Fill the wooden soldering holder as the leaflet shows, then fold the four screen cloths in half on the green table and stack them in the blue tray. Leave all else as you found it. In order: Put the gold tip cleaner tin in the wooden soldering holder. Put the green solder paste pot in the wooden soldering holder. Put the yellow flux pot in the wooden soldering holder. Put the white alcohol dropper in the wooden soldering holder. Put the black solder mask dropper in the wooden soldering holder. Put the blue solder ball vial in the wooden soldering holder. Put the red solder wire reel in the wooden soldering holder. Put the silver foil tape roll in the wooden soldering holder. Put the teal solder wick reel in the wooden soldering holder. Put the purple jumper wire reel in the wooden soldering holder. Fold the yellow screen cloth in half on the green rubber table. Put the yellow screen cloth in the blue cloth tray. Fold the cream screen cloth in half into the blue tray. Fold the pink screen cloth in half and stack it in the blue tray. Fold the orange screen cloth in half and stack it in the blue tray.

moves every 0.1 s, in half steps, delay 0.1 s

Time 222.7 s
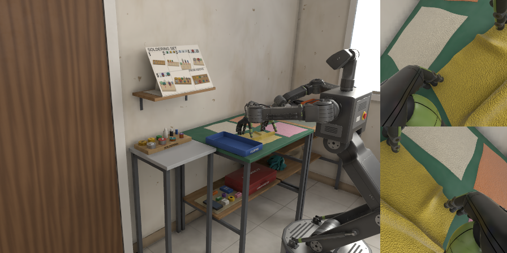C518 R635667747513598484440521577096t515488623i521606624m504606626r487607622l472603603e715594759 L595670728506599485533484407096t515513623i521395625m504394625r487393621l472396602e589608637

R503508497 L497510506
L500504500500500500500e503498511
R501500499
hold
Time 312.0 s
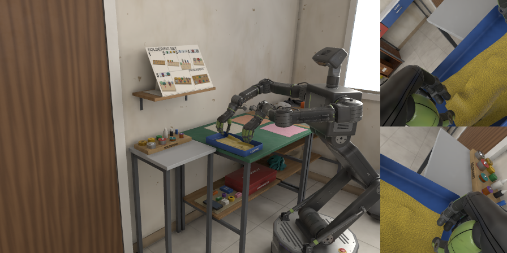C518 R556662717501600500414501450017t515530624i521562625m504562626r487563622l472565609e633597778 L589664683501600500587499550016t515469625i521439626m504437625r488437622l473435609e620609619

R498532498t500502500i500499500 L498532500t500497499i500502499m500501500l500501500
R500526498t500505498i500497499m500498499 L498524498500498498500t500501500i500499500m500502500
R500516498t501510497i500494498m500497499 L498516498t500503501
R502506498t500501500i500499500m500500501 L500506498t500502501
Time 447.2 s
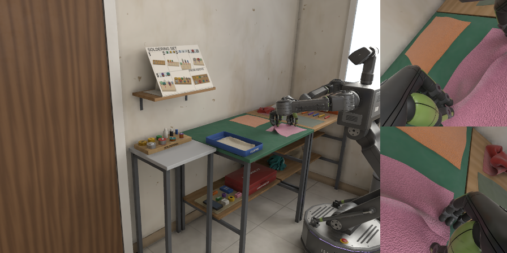C518 R692671794507599488448513585038t515520624i520573626m504573625r487574622l473576609e772602806 L655664766499600501543501410000t515464626i521450625m504451627r487453622l472451609e636608672

R501502498
R499502502
R496502505i501500499
R495502506i501501500
R493502508i501503500
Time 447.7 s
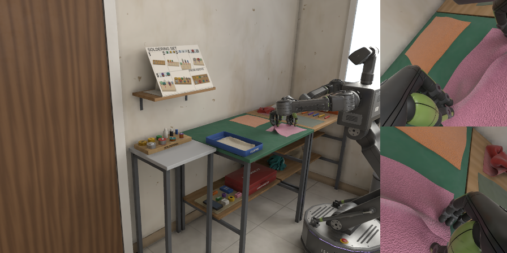C518 R691672795507599488449514585036t515520624i521571624m504572625r487574622l473576609e771602806 L655664766499600501543501410000t515464626i521450625m504451627r487453622l472451609e636608672

R495500506
R496500505i501505501m500502501
hold
R502500501i501505501m500503501
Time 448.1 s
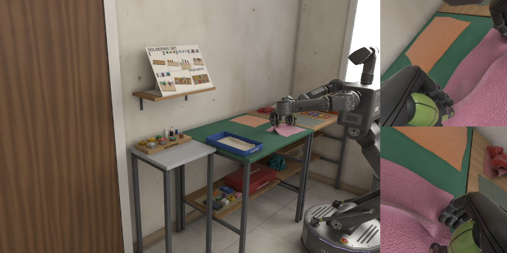C518 R690672796507599488448514585036t515520624i521571625m504572625r487574622l473576609e771602806 L655664766499600501543501410000t515464626i521450625m504451627r487453622l472451609e636608672

Ri500506501
Rm500503501
R500502503503498500500i500506501
R500504503506498502500i500507501m500503501
R499504504507500504500
R498504506507500504500m500504501
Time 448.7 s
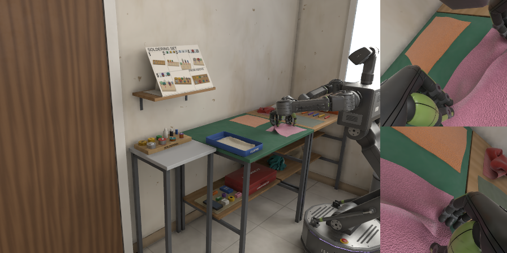C518 R690672796506599491447511584037t515520624i521572625m504572625r487574622l473576609e770602806 L655664766499600501543501410000t515464626i521450625m504451627r487453622l472451609e636608672

R498504506507500504500i500507501
R500504503509500505500
R502504501509500508500i501506501m499503501
R503504500509500508500i501506501
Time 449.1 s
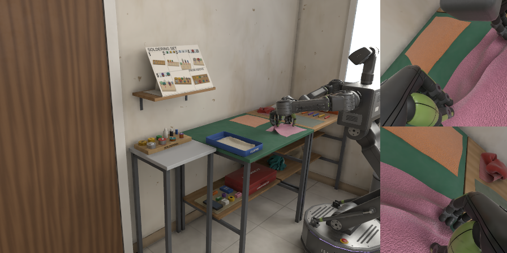C518 R689672797501600498447502585039t515520624i521574625m504574625r487574622l473576609e770603806 L655664766499600501543501410000t515464626i521450625m504451627r487453622l472451609e636608672

R503502500507500504500m500502501
hold
Ri500503501
Ri500501500
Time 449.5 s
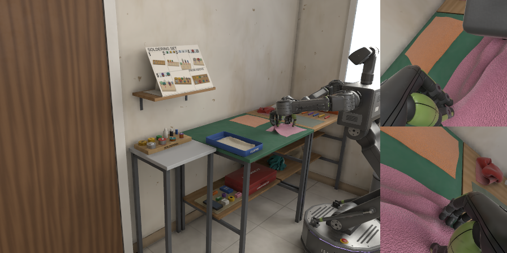C518 R689672797500600502447498585040t515520624i521576626m504574626r487574622l473576609e770603806 L655664766499600501543501410000t515464626i521450625m504451627r487453622l472451609e636608672

hold
Ri500499500
Rm500501500
Ri500499500
R503502500i500497499m500499500r500499500l500498500
R503502500500498500500t500511500i500486499m500488500r500488500l500488500
R503502500500494503500m500488500
R502502501500494503500t500512500i500494500m500493499r500494500l500495500
Rt500501500i500498500m500498499r500496500l500497500
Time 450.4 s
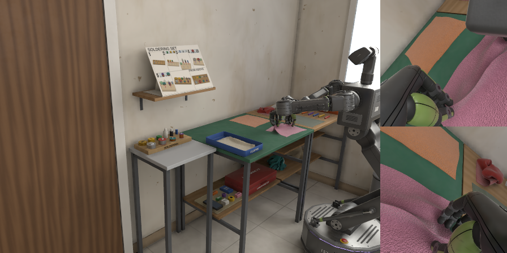C518 R688672797498600502445498583024t515526625i521564625m504564626r487563622l472565609e771603806 L655664766499600501543501410000t515464626i521450625m504451627r487453622l472451609e636608672

R500502506t501508498i499496499m500497499r500494500l500495500
Rt501515496i499492498m500495499l500494500
R500502506t502520494i499491497m500494498
Rt499500500i500501500m500501500
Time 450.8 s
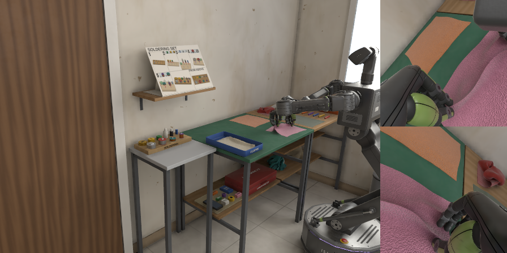C518 R688672798498600502444498583009t516536623i521558624m504560624r487558622l472560609e771603806 L655664766499600501543501410000t515464626i521450625m504451627r487453622l472451609e636608672

Rt500500501i500500501m500500501r500499500
R501498498t501506499i500497500m500498500
Rt501511496i500494498m500497499r500499500l500499500
Rt500507498i500495499m500497499r500498500l500497500
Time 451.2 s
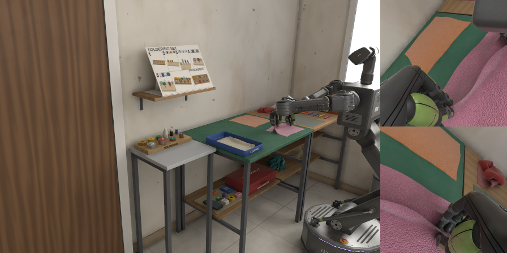C518 R688672798498600502444497583003t516540622i520557624m504559624r487556622l472559609e771603806 L655664766499600501543501410000t515464626i521450625m504451627r487453622l472451609e636608672

Rt500501500i500497499m500498500r500498500
Rt500498501i500498500m500499501
Rt500497501i500499500r500498500
Rt500497501l500499500
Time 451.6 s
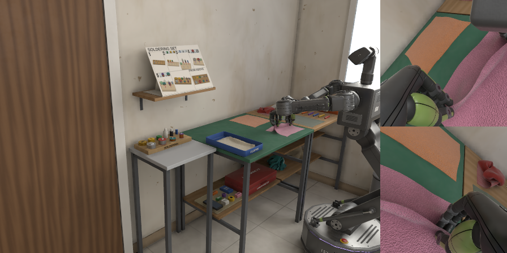C518 R688672798498600502444497583003t516539622i521556625m504558625r487554622l472556609e771603806 L655664766499600501543501410000t515464626i521450625m504451627r487453622l472451609e636608672

Rt500497501
Rt499497501i500501500
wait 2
Rt500498501
hold
R503498500497500497500i500500501
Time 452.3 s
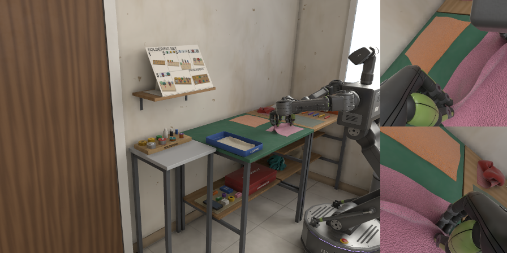C518 R688672798498600502444497583006t515537624i521557625m504558625r487553622l472555609e771603806 L655664766499600501543501410000t515464626i521450625m504451627r487453622l472451609e636608672

R502496501491500492500r500499500l501499500
R500496500488500492500
Ri500499500m500499500r500498500l500499500
R501498498498500499500l500499500
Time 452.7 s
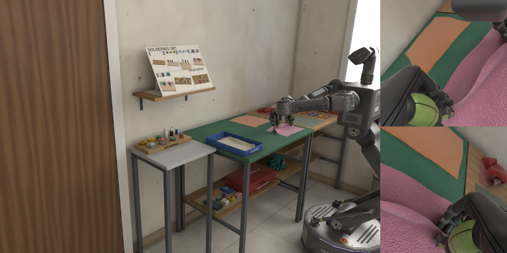C518 R688672798503600496445505583007t515535624i521557626m504558625r487552622l473554609e771602806 L655664766499600501543501410000t515464626i521450625m504451627r487453622l472451609e636608672

hold
Rt500501500
hold
R503498500497500497500t500499500i500500499m500501500r500501500l500501500
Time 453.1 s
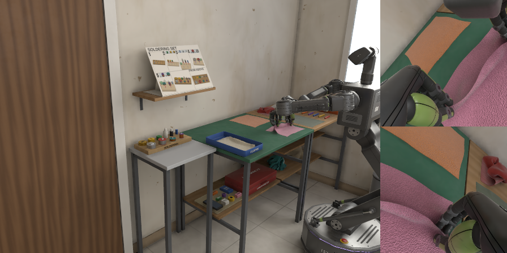C518 R688672798503600496445505583006t515536624i521557626m504557625r487551622l473553609e771602806 L655664766499600501543501410000t515464626i521450625m504451627r487453622l472451609e636608672

R503498500490500494500t500495500i500505500m500505500r500508500l499507501
R503496497490500494500t500492500i500509500m500509500r501510500l499514500
R504496495t500492500i500510500m500510500r500513500l500513500
R505496494i500509500l501509499
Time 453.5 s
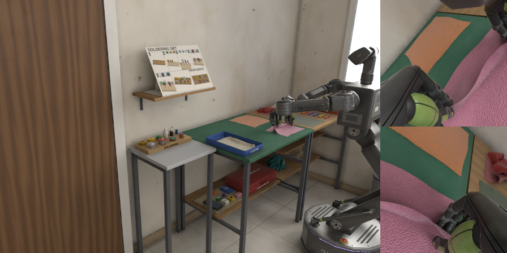C518 R688672797507599490445512582023t515527624i521565625m504566625r487564622l472567609e770601806 L655664766499600501543501410000t515464626i521450625m504451627r487453622l472451609e636608672

R507498492502500501500i500506500r500507500
R507500492506500505500l500502500
R507502495512500508500i500500501
R505502497513500509500
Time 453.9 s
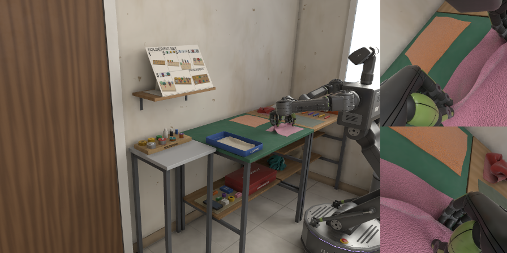C518 R689672796503600496444504583028t515526624i521569626m504568625r488568622l472570609e771602806 L655664766499600501543501410000t515464626i521450625m504451627r487453622l472451609e636608672

R504504495513500509500
R504504495510500506500i500499500
R503502497
R501502498502500501500
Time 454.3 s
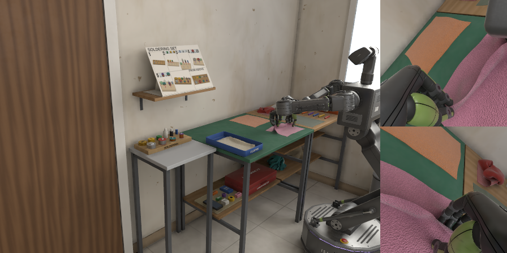C518 R689672796499600502444497583027t515526624i521568626m504568625r488569622l472570609e771603806 L655664766499600501543501410000t515464626i521450625m504451627r487453622l472451609e636608672

hold
R503502500
hold
Rt500499501
R502502501t500504500i500494499m500496500r500494500l500495500
R500502503
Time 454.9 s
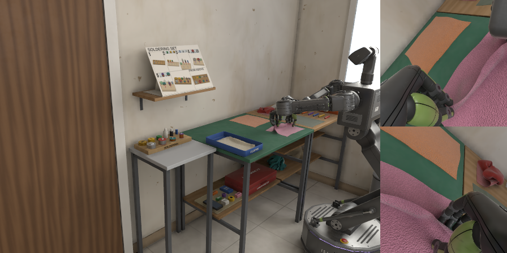C518 R689672796498600502444497583026t515526625i521566626m504567625r488567622l472569609e771603806 L655664766499600501543501410000t515464626i521450625m504451627r487453622l472451609e636608672

R499502504t500505500i500494500m500496501r500494500l500495500
R498502506t500501500m500496501r500494500l501495500
R498502506i500496500m500495500r500494500l501495500
R498504509i500495500m500494499r500494500l500495500
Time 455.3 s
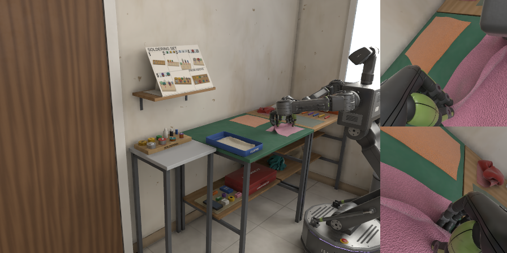C518 R688672797498600502444497583022t514524625i521560625m504561626r488559622l473562609e771603806 L655664766499600501543501410000t515464626i521450625m504451627r487453622l472451609e636608672

Ri500495500m500494500r500494500l500495500
R499502507i500495500m500495500r500494500l500495500
R499502507i500494500m500495500r500494499l500495500
Ri500494500m500494500r500494499l500495500
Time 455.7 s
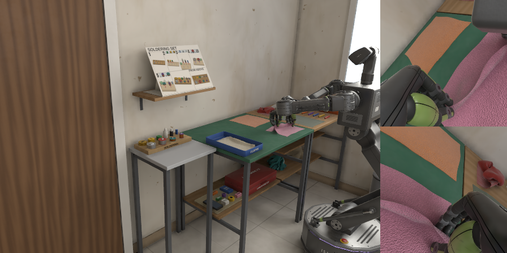C518 R688672798498600502444497583017t514522625i521553626m504554625r488550622l472555609e771603806 L655664766499600501543501410000t515464626i521450625m504451627r487453622l472451609e636608672

R500502503i500494499m500495500l500495500
Ri500495499m500494500l500495500
Rt501512498m500499499
Rt502519496i500495498m501498498
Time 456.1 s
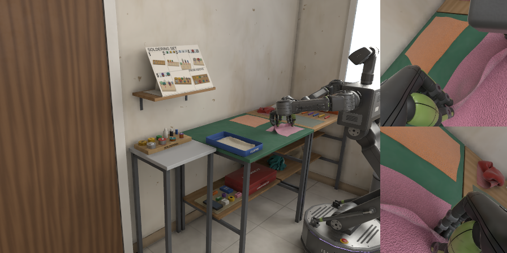C518 R688672798498600502444497583005t515527625i521547624m504548625r488547621l472549609e771603806 L655664766499600501543501410000t515464626i521450625m504451627r487453622l472451609e636608672

Rt502523494i499492497m501497498
R502500501t502518495
hold
Rt502517495i499491496m500496498
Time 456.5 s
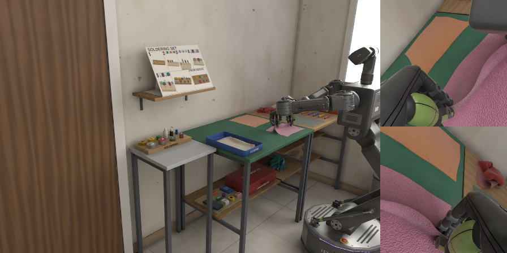C518 R688672798498600502444497583000t515533624i521547625m504548625r488547621l472549609e771603806 L655664766499600501543501410000t515464626i521450625m504451627r487453622l472451609e636608672

Rm500495498
hold
Rt502517494
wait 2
R503496500
R503492500
R502486501 L501498498
R503482500 L501498498500498500500
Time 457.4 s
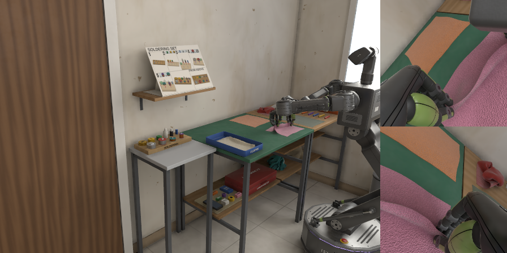C518 R688671798498600503444497583000t515534624i521547625m504548625r488547621l472549609e771602806 L655664766499600501543501410000t515464626i521450625m504451627r487453622l472451609e636608672

R504478498500502500500 L500498497
R506478500
R506478500498502499500
R508478499498504499500 L501498498500498500500
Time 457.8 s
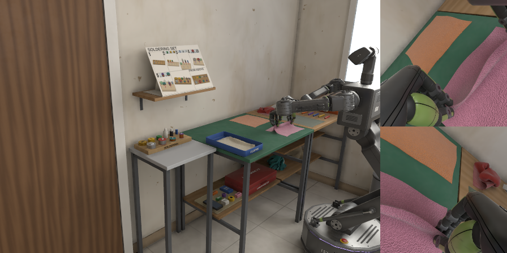C518 R689667798499600502445498584000t515534624i521547625m504548625r488547621l472549609e772600807 L655664765499600501543501410000t515464626i521450625m504451627r487453622l472451609e636608672

R508478499
R508480499500502500500 L501496498
R506484500500502500500
R506488500500502500500 L500498497
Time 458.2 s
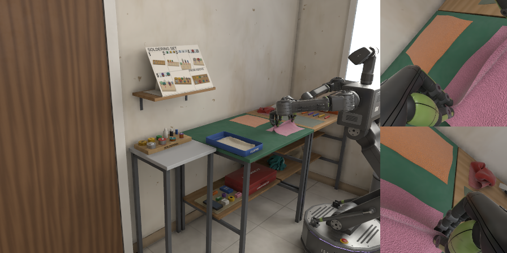C518 R690663798499600502447498585000t515534624i521547625m504548625r488547621l472549609e773598807 L655664765499600501544501410000t515464626i521450625m504451627r487453622l472451609e636608672

hold
R503496500
hold
hold
R499488502 L497488500
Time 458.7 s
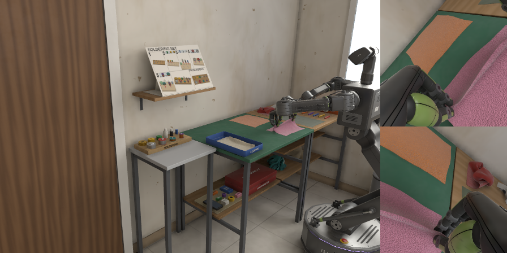C518 R690662798499600502448498585000t515534624i521547625m504548625r488547621l472549609e773597807 L655664765499600501544501410000t515464626i521450625m504451627r487453622l472451609e636608672

R495478503498500499500 L493478502500498500500
R490466505 L489468506
R486460507 L486462509
R486458507 L486456509500498500500
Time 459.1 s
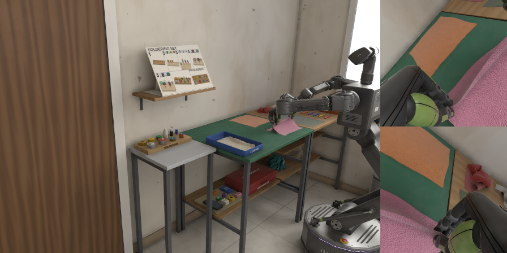C518 R687655800500600501448499585000t515534624i521547625m504548625r488547621l472549609e772594807 L652657767500600501545501411000t515464626i521450625m504451627r487453622l472451609e636605672

R486458507 L485456508
R486458507498502499500 L485456508
R486460507 L485458508497500500500
R483462507 L482462511497498500500
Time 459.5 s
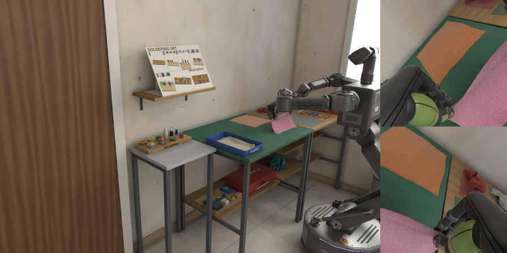C518 R684647801501600500448500586000t515534624i521547625m504548625r488547621l472549609e770590806 L648649769500600500546500411000t515464626i521450625m504451627r487453622l472451609e636601673

R481468510 L481468513
R480472514 L480472514
R478476516 L480476514e501484508
R477478514 L480478514
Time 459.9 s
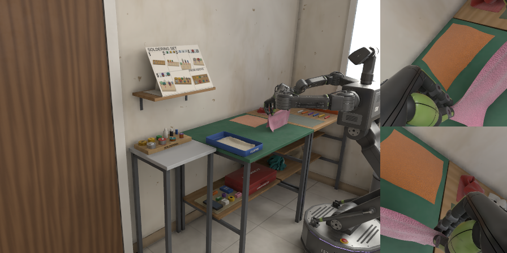C518 R679642804501600500448501586000t515534624i521547625m504548625r488547621l472549609e767588804 L643643772500600500547500412000t515464626i521450625m504451627r487453622l472451609e636598675

R477480514 L477478514
R478478516 L477478514
R480480514 L480480514
R484482512 L482482511
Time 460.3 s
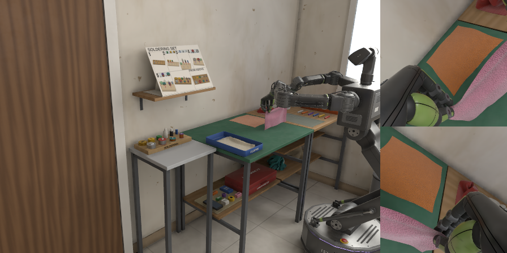C518 R674638807501600500448501586000t515534624i521547625m504548625r488547621l472549609e763586802 L639640775500600500547500412000t515464626i521450625m504451627r487453622l472451609e637596678

R491486508 L489486506
R497492503 L496492502
hold
hold
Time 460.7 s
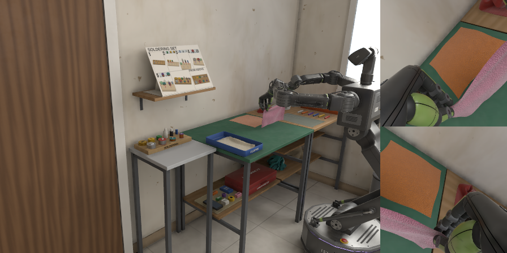C518 R673636808501600500448500586000t515534624i521547625m504548625r488547621l472549609e762586802 L637638776500600500547500412000t515464626i521450625m504451627r487453622l472451609e637596678

L503498500
hold
hold
hold
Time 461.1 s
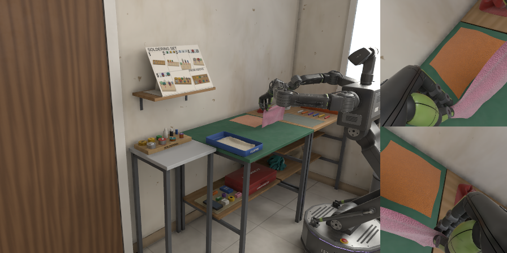C518 R673637808501600500448500586000t515534624i521547625m504548625r488547621l472549609e762586802 L637638776500600500547500412000t515464626i521450625m504451627r487453622l472451609e637596679

R503498500
hold
hold
hold
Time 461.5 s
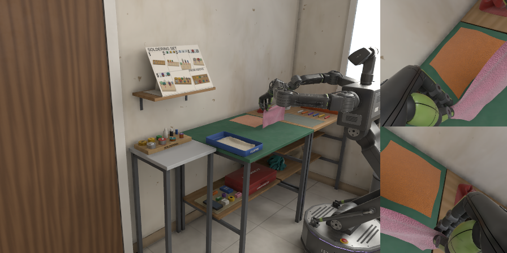C518 R673637808501600500448500586000t515534624i521547625m504548625r488547621l472549609e762586802 L637639776500600500547500412000t515464626i521450625m504451627r487453622l472451609e637596679

hold
hold
R507502495 L505502494
R511508491500498503500 L511508491
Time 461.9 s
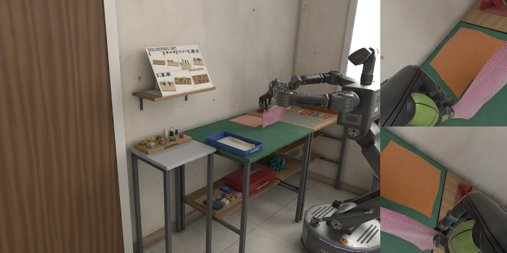C518 R673637808501600500448500586000t515534624i521547625m504548625r488547621l472549609e762586802 L637639776500600500547500412000t515464626i521450625m504451627r487453622l472451609e637596678

R515516486 L515516486500502500500
R519520482 L517520483
R521522479 L520524480
R523524477 L523526477
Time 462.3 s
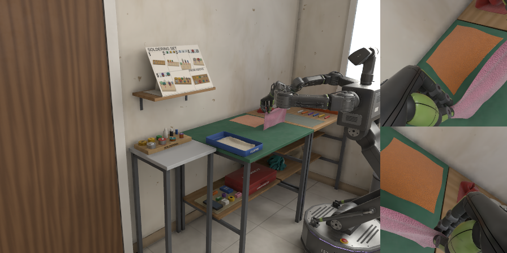C518 R677642804499600500448499585000t515534624i521547625m504548625r488547621l472549609e765588803 L641644772500600500546500411000t515464626i521450625m504451627r487453622l472451609e636598675

R523526477 L523526477
R524528476 L523526477
R524526476 L523524477
R524524476 L524526476e497508482
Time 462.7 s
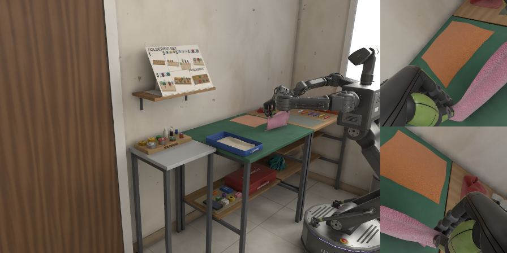C518 R681648799499600500448499585000t515534624i521547625m504548625r488547621l472549609e767590805 L645650767500600500546500411000t515464626i521450625m504451627r487453622l472451609e635601672

R523526477 L524526476e497506482
R523526477 L523526477
R524526476498500499500 L521528476
R524526476 L521528476
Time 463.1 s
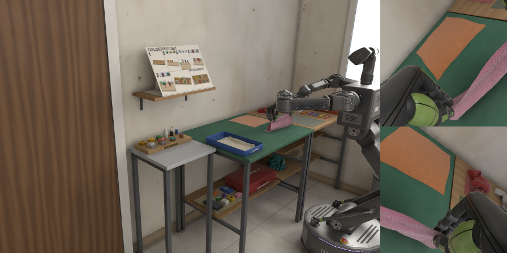C518 R685654795500600500448500585000t515534624i521547625m504548625r488547621l472549609e769593805 L649656763500600500546500411000t515464626i521450625m504451627r487453622l472451609e635603668

R523526477 L523526477
R523526477 L523526477
R523524477 L523524477
R524526476 L524526476
